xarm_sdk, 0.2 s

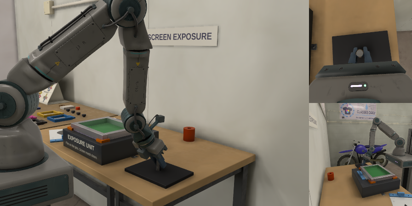R 526 -35 36, 57 8 -82, 15 -99 0, 17. Camera -105 -836 446, 59 79 -19, 80 -60 1
arm.set_servo_cartesian([525.5, -35.0, 35.6, 179.8, -35.0, 8.8])
arm.set_gripper_position(135)

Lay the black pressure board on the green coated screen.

arm.set_servo_cartesian([526.1, -34.2, 34.8, 179.8, -35.0, 8.8])
arm.set_gripper_position(0)
